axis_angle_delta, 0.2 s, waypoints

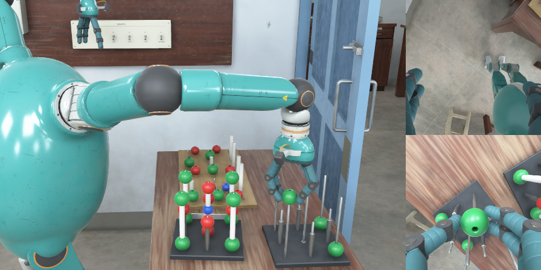R 309 -631 163, 0 -1 -100, -36 93 0, 28, tips 0 -22 145, 12 22 146, -12 22 147. L 294 326 389, 0 0 -100, 0 -100 0, 126, tips 0 75 145, 12 -74 147, -12 -74 147. Base. Camera -439 -1275 657, 58 74 -34, 79 -61 1

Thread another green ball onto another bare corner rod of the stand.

right position: 0.0 0.0 -2.7; rotation: 0.16 -0.73 0.66 0.1; gripper: 1.3; thumb: 0.0 0.7 -0.2; index: 0.0 -0.6 -0.1; middle: 0.0 -0.7 -0.2
left position: 0.0 0.0 0.0
base: 0.0 0.0 0.0
